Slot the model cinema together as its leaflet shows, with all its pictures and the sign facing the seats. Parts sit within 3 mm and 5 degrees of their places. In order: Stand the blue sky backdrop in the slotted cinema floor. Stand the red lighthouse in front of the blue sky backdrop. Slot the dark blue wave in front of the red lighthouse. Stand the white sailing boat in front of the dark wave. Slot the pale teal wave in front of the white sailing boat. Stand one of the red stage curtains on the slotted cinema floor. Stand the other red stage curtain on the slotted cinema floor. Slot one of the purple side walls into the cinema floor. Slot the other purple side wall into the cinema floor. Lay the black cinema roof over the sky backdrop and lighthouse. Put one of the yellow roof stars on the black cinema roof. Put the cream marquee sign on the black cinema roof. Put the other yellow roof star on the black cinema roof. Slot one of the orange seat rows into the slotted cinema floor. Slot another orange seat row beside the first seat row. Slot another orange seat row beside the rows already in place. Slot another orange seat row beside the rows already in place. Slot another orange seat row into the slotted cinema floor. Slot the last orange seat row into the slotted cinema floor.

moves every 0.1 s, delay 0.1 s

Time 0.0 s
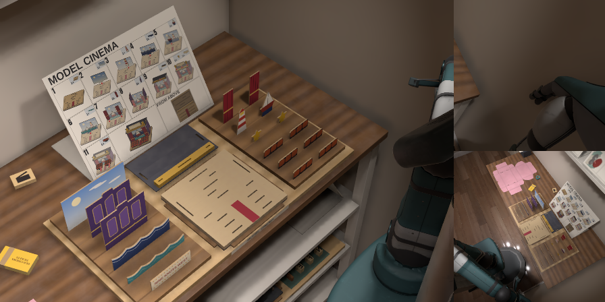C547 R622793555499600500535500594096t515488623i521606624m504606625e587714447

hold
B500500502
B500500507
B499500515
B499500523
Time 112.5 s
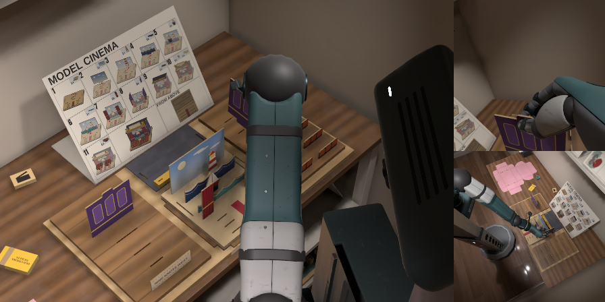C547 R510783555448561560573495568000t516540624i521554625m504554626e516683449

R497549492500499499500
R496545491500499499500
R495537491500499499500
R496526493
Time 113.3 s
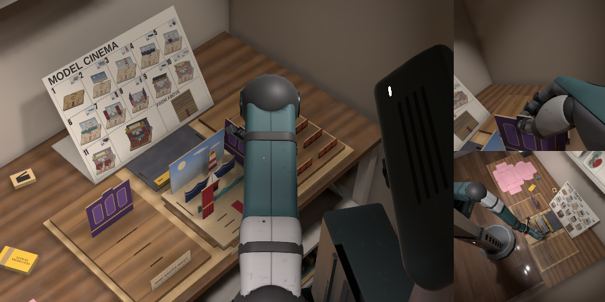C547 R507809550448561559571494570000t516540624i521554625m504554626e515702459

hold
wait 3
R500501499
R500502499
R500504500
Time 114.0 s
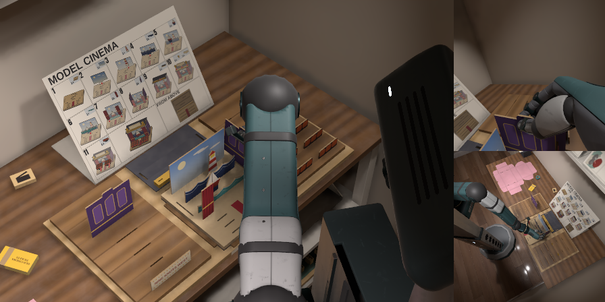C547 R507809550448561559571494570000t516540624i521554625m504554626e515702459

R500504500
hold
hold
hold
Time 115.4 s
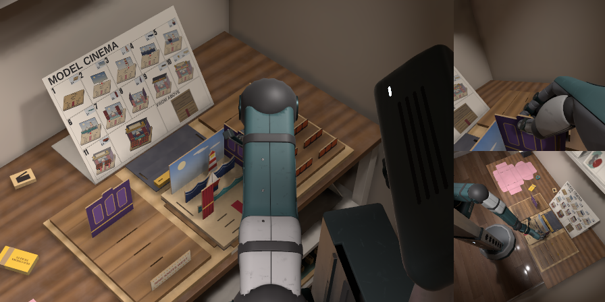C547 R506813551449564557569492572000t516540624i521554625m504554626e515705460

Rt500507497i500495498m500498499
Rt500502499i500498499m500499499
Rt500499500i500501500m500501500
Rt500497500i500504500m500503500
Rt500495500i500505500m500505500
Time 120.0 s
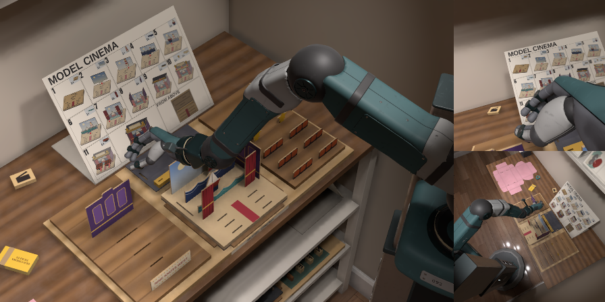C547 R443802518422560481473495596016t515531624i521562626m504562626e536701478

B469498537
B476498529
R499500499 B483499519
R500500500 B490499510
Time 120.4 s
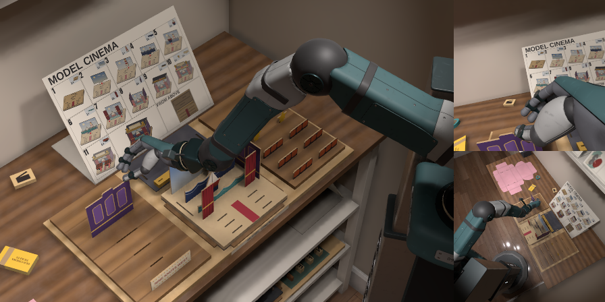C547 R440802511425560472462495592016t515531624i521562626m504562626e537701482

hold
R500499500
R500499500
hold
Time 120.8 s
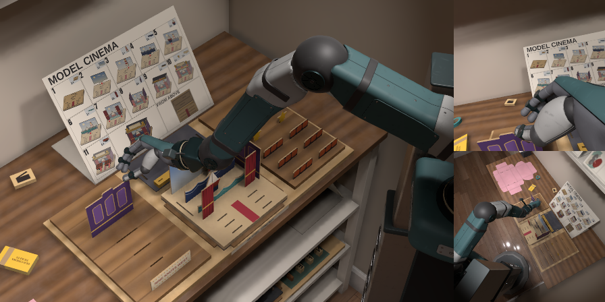C547 R440802512425560471461495592016t515531624i521562626m504562626e538701483

hold
hold
hold
hold
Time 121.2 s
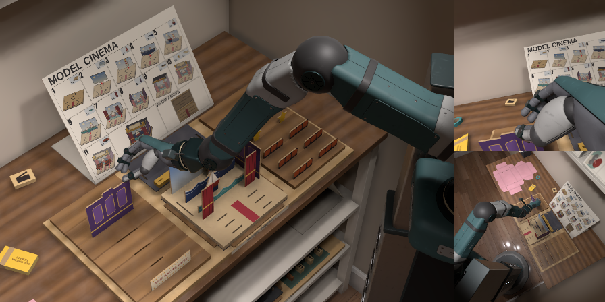C547 R440802511425560471461495592016t515531624i521562626m504562626e538701483

hold
R493502496500499500500 B500500500
R484503493500498500500
R477505490500497500500
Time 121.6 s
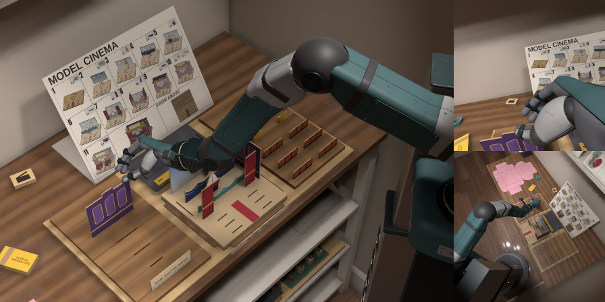C547 R438802510426560470460495591016t515531624i521562626m504562626e537703482

R476506489500497500500
R484510492
R492514496
R498519499500500500500
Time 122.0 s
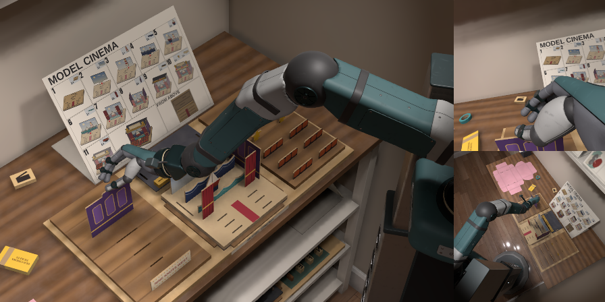C547 R430805506427560468457495590016t515531624i521562626m504562626e534708481

R500521500t500505500i500494500m500494500
R501517501
R500511501t500505500i500493500m500494500
Rt500505500i500493499m500494499
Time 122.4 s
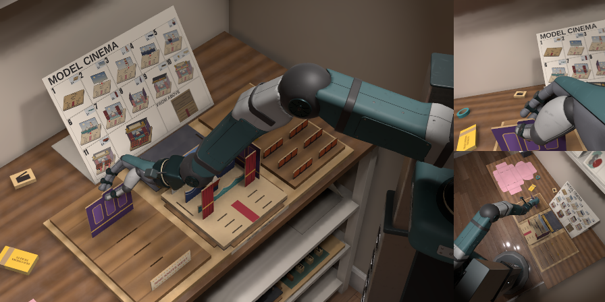C547 R430812506427560468457495590009t515534624i521558626m504558626e532714481

Rt500504500i500494500m500494500
R501500500t500501500m500499500
Rt500504499i500498499m500499499
Rt501508497i499496497m501498497
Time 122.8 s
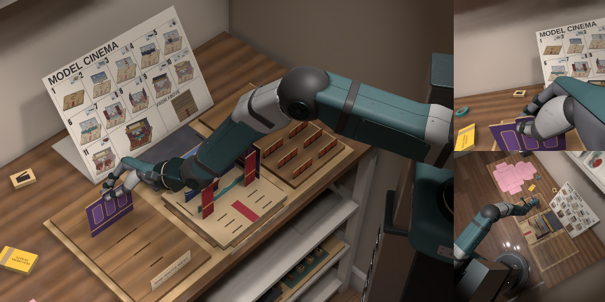C547 R430814506427560468457495590002t515536625i521552626m504555626e532715481

R500500500t501510496i499495497m501496498
R500499500m500497498
R500493500t501510497i500494498m500494498
R500487501
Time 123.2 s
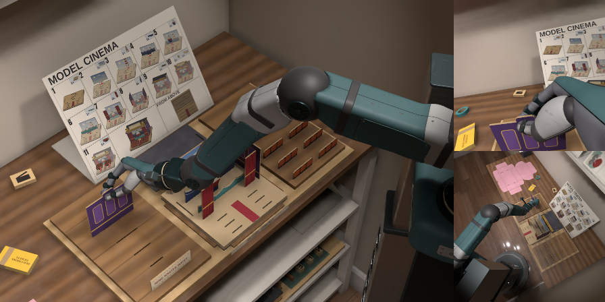C547 R430814506427560468457495590000t515538624i521552625m504555625e532715481

R502482502t501509498
R506482505500501500500
R511482509500502500500m500497499
R515485513500503500500
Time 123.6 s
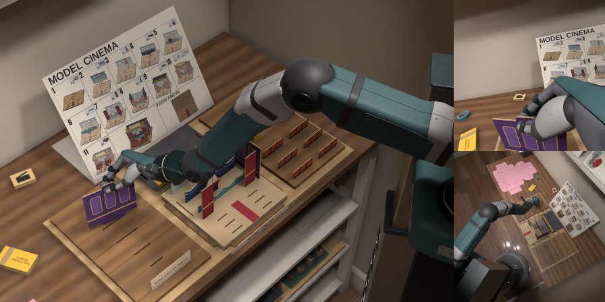C547 R431808507427560468457495590000t516538624i522551626m504553625e534710481

R515489512500503500500
R512492510
R506495505500501500500
hold
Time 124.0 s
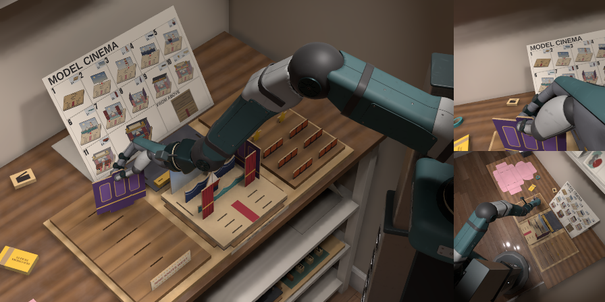C547 R437803512425560471460495592000t516538624i522552626m504553625e537703483

R500500500
R500500500
hold
B503500498
B508500494
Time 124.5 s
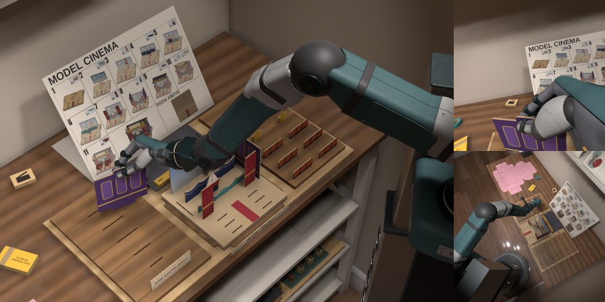C547 R437802512425560471461495592000t516538624i522552626m504553625e537703483

B514500489
B520500485
B526500481
B532499477
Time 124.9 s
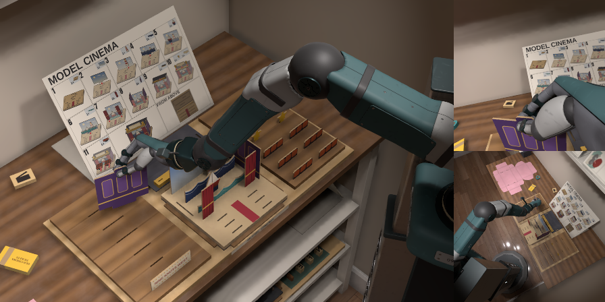C547 R438802513424560474464495593000t516538624i522552626m504553625e536703481

R500500500 B537499473
B543499469
B547499464
B552498458
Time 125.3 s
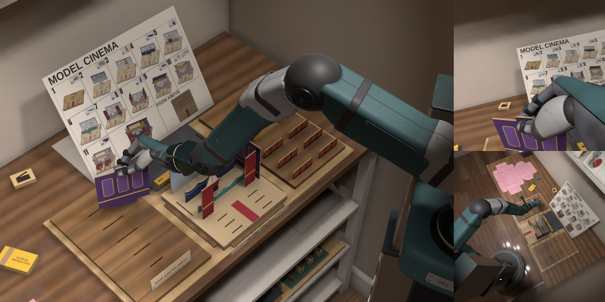C547 R438802513422560481473495596000t516538624i522552626m504553625e533703470

R501500500 B556498454
B561498452
R500500500500500500500 B564497449
B567497445
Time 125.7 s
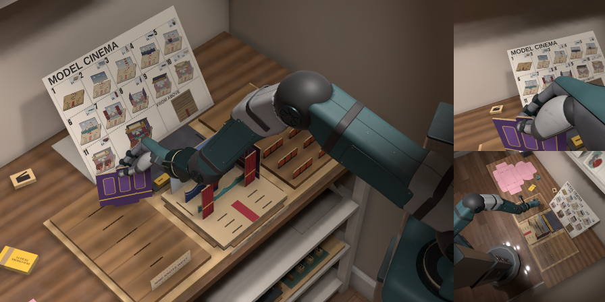C547 R439802513421560491486495599000t516538624i522552626m504553625e527703458

B570496443
B573496441
B575496440
B576496440
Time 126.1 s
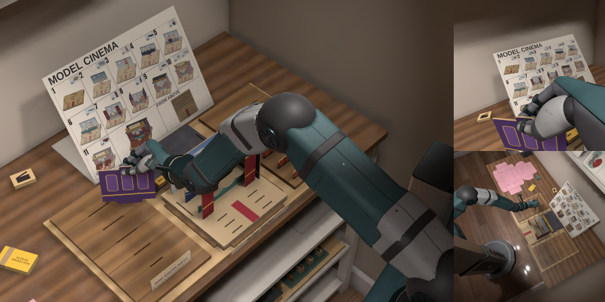C547 R441802514420560503501495600000t516538624i522552626m504553625e520703448

B576496438
B577495437
B577495437
B578495439
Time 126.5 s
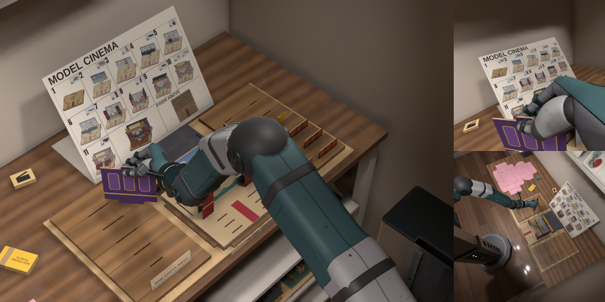C547 R442802514422560518519495598000t516538624i522552626m504553625e509703434

B577495440
B575496441
B573496442
B570496444
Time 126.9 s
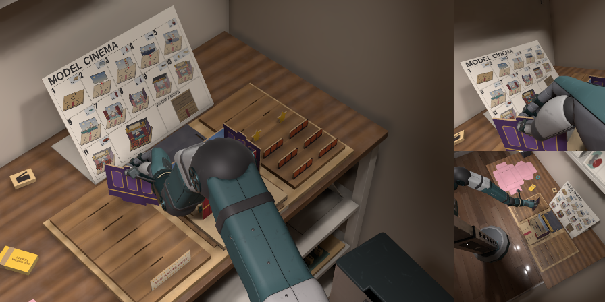C547 R443802513427560533538495593000t516538624i522552626m504553625e491703421

B568496445
B565496449
Rt500510497i499494498 B562497452
B557497456
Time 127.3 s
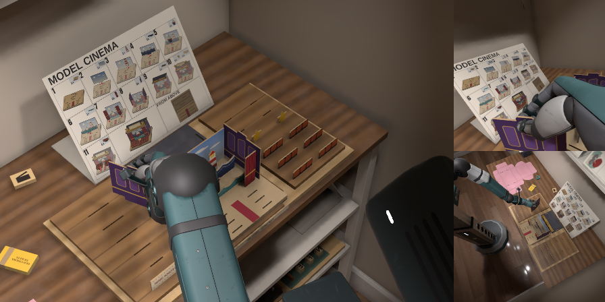C547 R445802513433560544552495585000t516538624i522552626m504553625e478703415

B553497459
B549498463
B544498468
R499499500 B538499472
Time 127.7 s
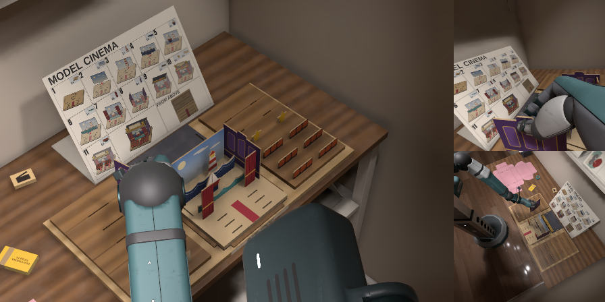C547 R446802513439560552562495578000t516539625i521552626m504553625e467703411

B533499476
R500500500 B528499481
B522499485
R499500500 B516499491
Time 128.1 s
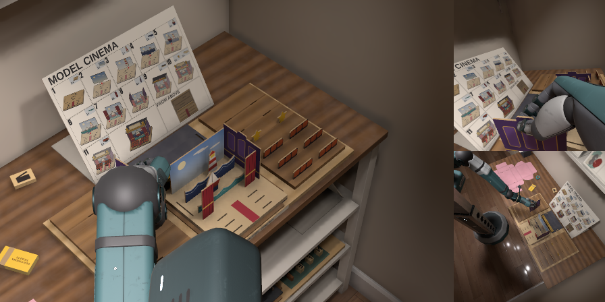C547 R446802513443560556567495574000t516539625i521552626m504553625e462703410

B510500494
hold
hold
hold
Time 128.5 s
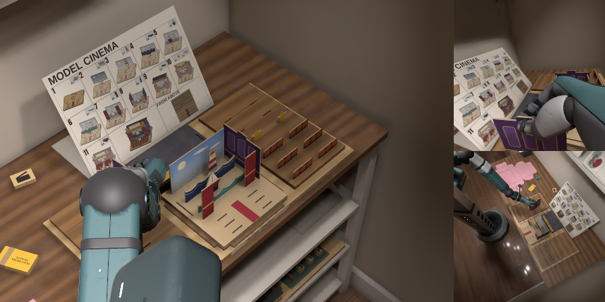C547 R444802512444560557569495573000t516539625i521552626m504553625e458703409

hold
hold
hold
hold
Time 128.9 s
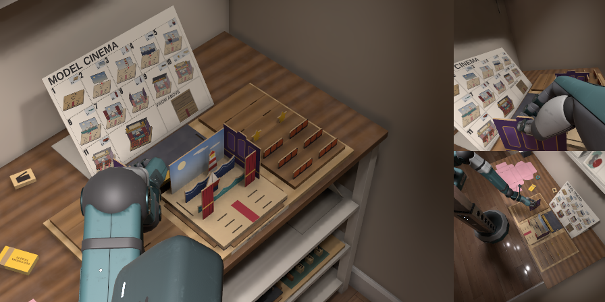C547 R445802512444560557569495573000t516539625i521552626m504553625e458703409

hold
hold
R507500501500501500500
R516501501500502499500
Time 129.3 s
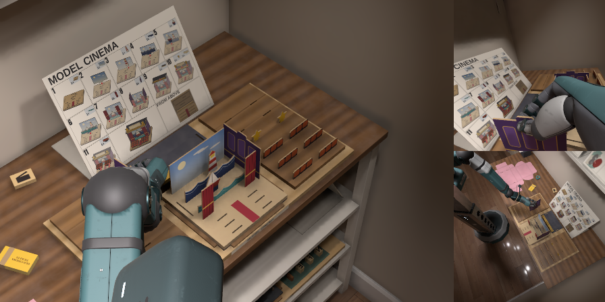C547 R445802512444560557569495572000t516539625i521552626m504553625e459703409

R527503502499504499500
R536504503499505499500
R541504504499506499500
R542504504499506498500
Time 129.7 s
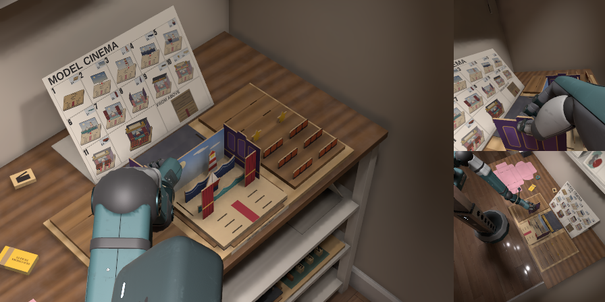C547 R455803513447561559572495569000t516539625i521552626m504553625e463704410

R535504504500505498500
R525505503500503499500
R515509503500502500500
R508512503500501500500
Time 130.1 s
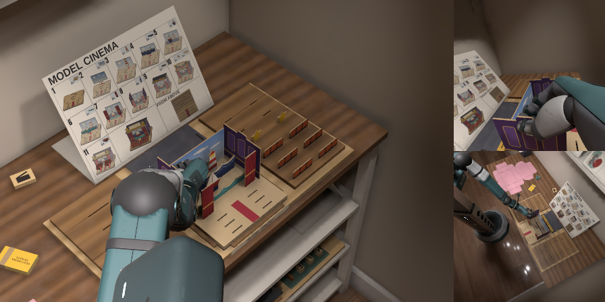C547 R469805515453562562576494564000t516539625i521552626m504553625e469706410

R504510502
R502506500
hold
hold
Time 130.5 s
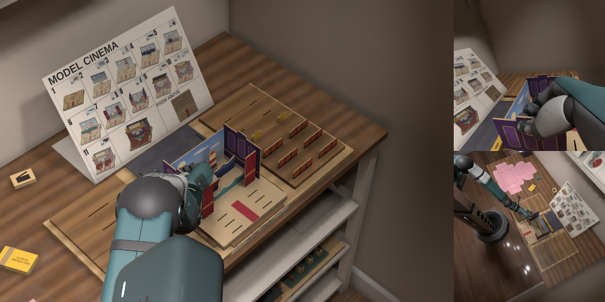C547 R471809516453563562577494563000t516539625i521552626m504553625e470710411

Rt499510496
hold
hold
hold
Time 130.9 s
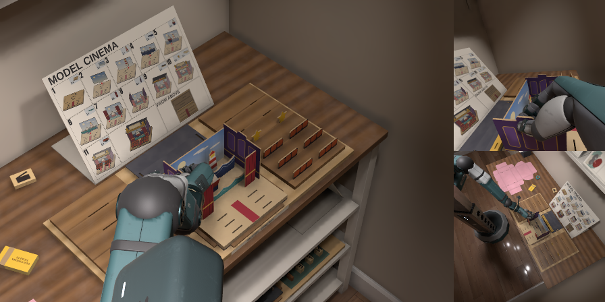C547 R471809516453563562577494563000t515539624i521552626m504553625e470710411

hold
R500501500
R500502500
R500503500
R500504500
hold
